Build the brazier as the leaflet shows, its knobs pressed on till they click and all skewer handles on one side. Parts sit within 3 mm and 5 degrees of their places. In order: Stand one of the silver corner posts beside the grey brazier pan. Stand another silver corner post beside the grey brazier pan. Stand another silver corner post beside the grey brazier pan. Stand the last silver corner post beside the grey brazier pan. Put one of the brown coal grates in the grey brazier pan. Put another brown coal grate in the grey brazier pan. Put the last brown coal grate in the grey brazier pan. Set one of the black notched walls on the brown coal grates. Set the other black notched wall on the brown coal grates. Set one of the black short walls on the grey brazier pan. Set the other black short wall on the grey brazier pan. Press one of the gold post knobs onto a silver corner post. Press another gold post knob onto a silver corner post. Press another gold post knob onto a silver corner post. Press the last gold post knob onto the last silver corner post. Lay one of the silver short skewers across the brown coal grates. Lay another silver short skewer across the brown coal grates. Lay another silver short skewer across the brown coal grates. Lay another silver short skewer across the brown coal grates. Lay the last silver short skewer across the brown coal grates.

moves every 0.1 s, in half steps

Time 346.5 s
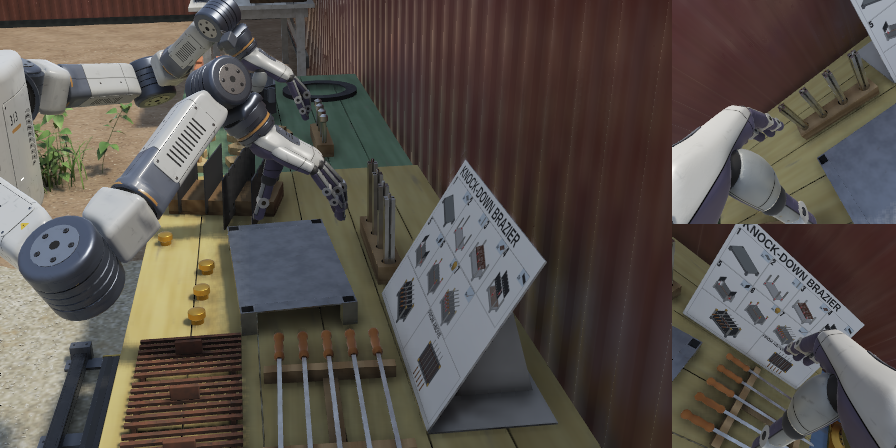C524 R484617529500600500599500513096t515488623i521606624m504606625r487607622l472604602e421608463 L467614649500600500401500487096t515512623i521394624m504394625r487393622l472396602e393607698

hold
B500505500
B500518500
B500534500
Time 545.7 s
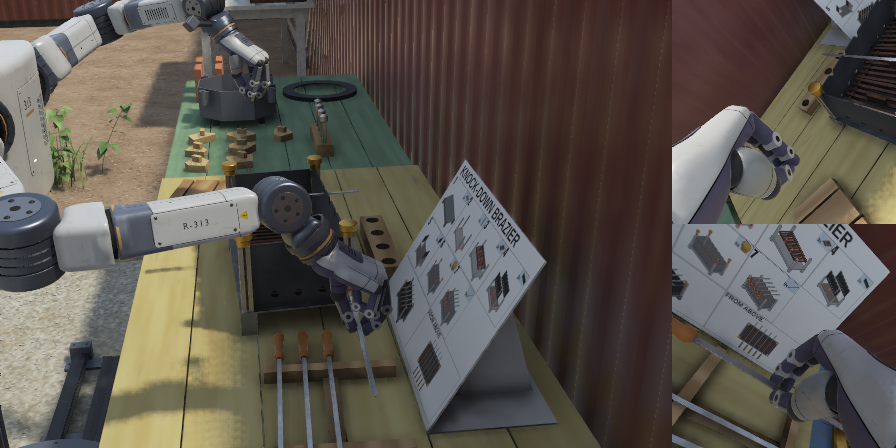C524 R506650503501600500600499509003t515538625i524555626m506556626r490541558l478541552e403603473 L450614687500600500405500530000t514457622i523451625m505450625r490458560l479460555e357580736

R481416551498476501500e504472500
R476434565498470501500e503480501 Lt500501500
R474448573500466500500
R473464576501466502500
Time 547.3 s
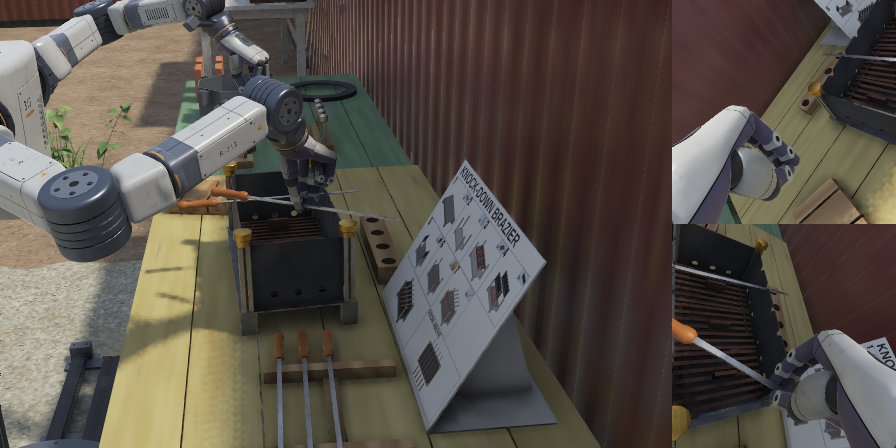C524 R484628565500600500546500589003t515538625i524555626m506556626r490542558l478541552e419600486 L450613687500600500405500530000t514457621i523451625m505450625r490458560l479460555e357580736

R471506577501464502500
R471508577500464500500e534500545
R472510579500464500500
R472512579500464500500
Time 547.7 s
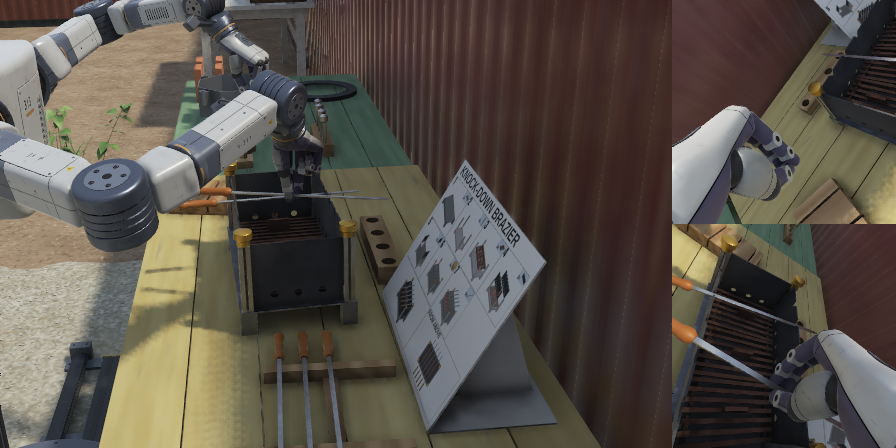C524 R477630584500600500518500598003t515538625i524555626m506556626r490542558l478541552e426601496 L450613687500600500405500530000t514457621i523451625m505450625r490458560l479460555e357580736

R471514577500464500500 Lt499500500
R471518577500464500500
R472522575501466502500
R476524565500470500500
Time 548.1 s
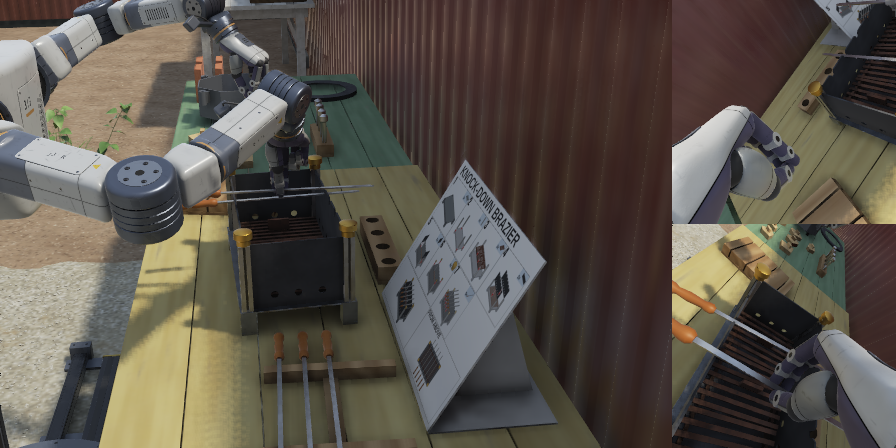C524 R471634600500600500492500600003t515538625i524555626m506556626r490542558l478541552e433604509 L450614687500600500405500530000t513457621i523451625m505450625r490458560l479460555e357580736

R480526553502476499500
R488526535502484499500
R492524518500492500500e505506516
R499514505500496500500e502496503
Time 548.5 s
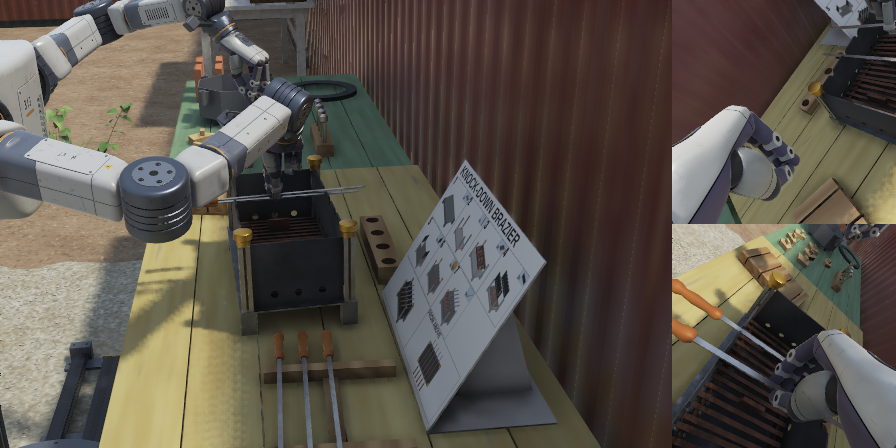C524 R469640607500600500481500598003t515538625i524555626m506556626r490542558l478541552e435607516 L450614687500600500405500530000t513457621i523451625m505450625r490458560l479460555e357580736

Re501498502
R500498500
hold
R500500500
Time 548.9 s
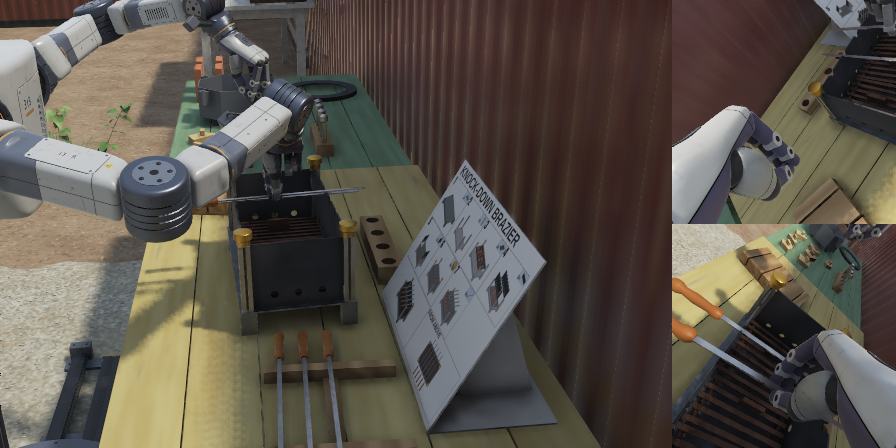C524 R469640607500600500481500598003t515538625i524555626m506556626r490542558l478541552e435607516 L450614687500600500405500530000t513457621i523451625m505450625r490458560l479460555e357580736

R499508498500502500500
R499518498499504503500
R497526499
R500528500
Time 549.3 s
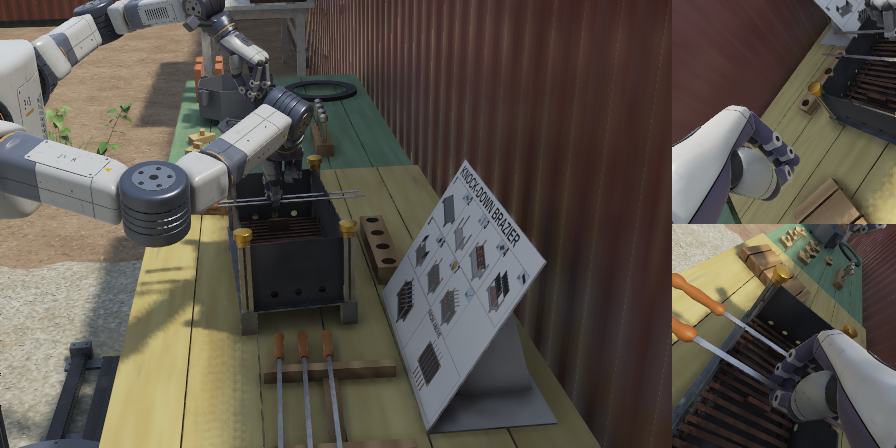C524 R468643607499600500483500598003t515538625i524555626m506556626r490542558l478541552e434608515 L450614687500600500405500530000t513457621i523451625m505450625r490458560l479460555e357580736

R500524500
R500516500
R500508500
hold
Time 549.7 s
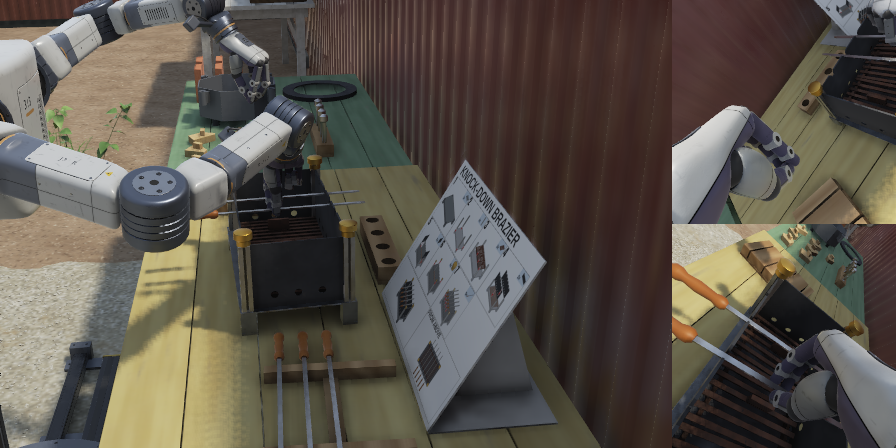C524 R468647607499600500483500598003t515538625i524555626m506556625r490542558l478541552e434610515 L450614687500600500405500530000t513457621i523451625m505450625r490458560l479460555e357580736

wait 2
Rt500505498i500498499m500498499
Rt500501500i500500501m500499500
R500498500t500498500i500502500m500502500
Rt500496500i500504500m500504500
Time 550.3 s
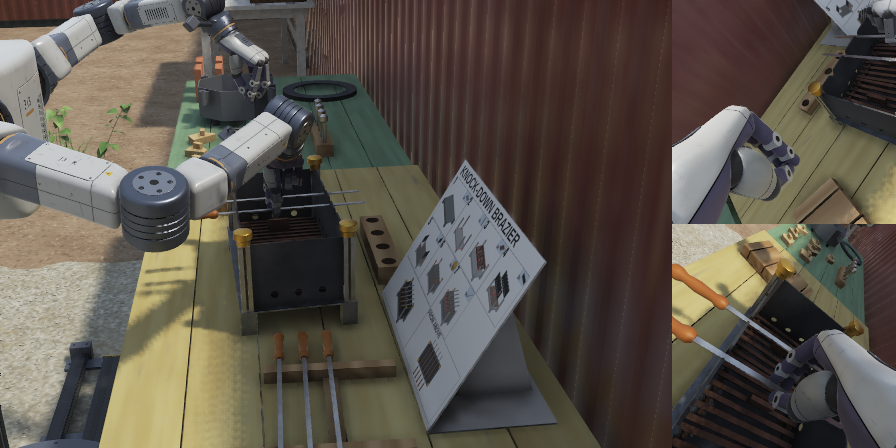C524 R468646607499600500483500598006t515536625i524557626m507557626r490542558l478541552e434610515 L450614687500600500405500530000t513457621i523451625m505450625r490458560l479460555e357580736

Rt500490500i500510499m500510500r500500502l500500502
Rt500492499i500508499m500508499r500500503l500500503
Rt500495500m500505500r500499504l500500503
Ri500501500r500500504l501498504
